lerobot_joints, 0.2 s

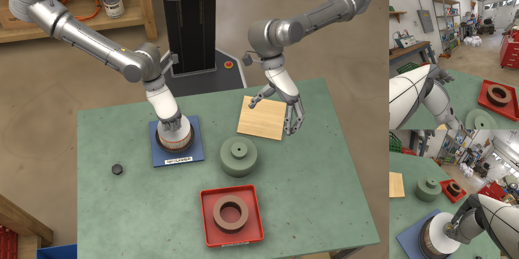R joints 101 65 -102 106 -106 45 -123, 625 -160 137, 0 0 -100, 96 28 0, 6, tips 16 35 134, 17 67 135, 7 47 80, -11 43 71. L joints 82 50 -57 96 -128 89 -70, 720 111 238, 31 -34 -89, -73 -68 0, 104, tips 8 15 130, 24 -113 135, 7 -118 133, -11 -118 128. Torso joints 692. Base. Camera 1233 -156 1236, -46 5 -89, 17 98 -4
{"right_j1.pos": 101.4, "right_j2.pos": 64.8, "right_j3.pos": -101.7, "right_j4.pos": 106.0, "right_j5.pos": -106.4, "right_j6.pos": 44.8, "right_j7.pos": -122.8, "right_grip.pos": 6, "right_thumb_x.pos": 15.9, "right_thumb_y.pos": 34.6, "right_thumb_z.pos": 134.2, "right_index_x.pos": 16.6, "right_index_y.pos": 67.0, "right_index_z.pos": 135.3, "right_middle_x.pos": 6.6, "right_middle_y.pos": 47.1, "right_middle_z.pos": 80.5, "right_ring_x.pos": -10.9, "right_ring_y.pos": 43.0, "right_ring_z.pos": 71.2, "left_j1.pos": 82.1, "left_j2.pos": 49.9, "left_j3.pos": -56.8, "left_j4.pos": 95.6, "left_j5.pos": -128.5, "left_j6.pos": 89.5, "left_j7.pos": -70.3, "left_grip.pos": 100, "left_thumb_x.pos": 8.2, "left_thumb_y.pos": 15.0, "left_thumb_z.pos": 130.5, "left_index_x.pos": 24.3, "left_index_y.pos": -113.0, "left_index_z.pos": 134.6, "left_middle_x.pos": 6.6, "left_middle_y.pos": -117.7, "left_middle_z.pos": 132.8, "left_ring_x.pos": -11.2, "left_ring_y.pos": -117.9, "left_ring_z.pos": 128.4, "t1.pos": 692.0, "forward.pos": 0.0, "left.pos": 0.0, "turn_left.pos": 0.0}

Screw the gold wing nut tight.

{"right_j1.pos": 102.2, "right_j2.pos": 63.1, "right_j3.pos": -101.4, "right_j4.pos": 107.0, "right_j5.pos": -110.3, "right_j6.pos": 50.5, "right_j7.pos": -111.4, "right_grip.pos": 6, "right_thumb_x.pos": 15.8, "right_thumb_y.pos": 34.7, "right_thumb_z.pos": 134.3, "right_index_x.pos": 16.1, "right_index_y.pos": 68.0, "right_index_z.pos": 135.5, "right_middle_x.pos": 6.5, "right_middle_y.pos": 46.3, "right_middle_z.pos": 80.3, "right_ring_x.pos": -10.9, "right_ring_y.pos": 43.0, "right_ring_z.pos": 71.4, "left_j1.pos": 82.1, "left_j2.pos": 50.0, "left_j3.pos": -56.8, "left_j4.pos": 95.6, "left_j5.pos": -128.5, "left_j6.pos": 89.4, "left_j7.pos": -70.4, "left_grip.pos": 100, "left_thumb_x.pos": 8.0, "left_thumb_y.pos": 15.1, "left_thumb_z.pos": 130.4, "left_index_x.pos": 24.8, "left_index_y.pos": -117.8, "left_index_z.pos": 132.0, "left_middle_x.pos": 6.7, "left_middle_y.pos": -116.9, "left_middle_z.pos": 133.0, "left_ring_x.pos": -11.1, "left_ring_y.pos": -117.9, "left_ring_z.pos": 128.4, "t1.pos": 692.0, "forward.pos": 0.1, "left.pos": 0.1, "turn_left.pos": 0.0}
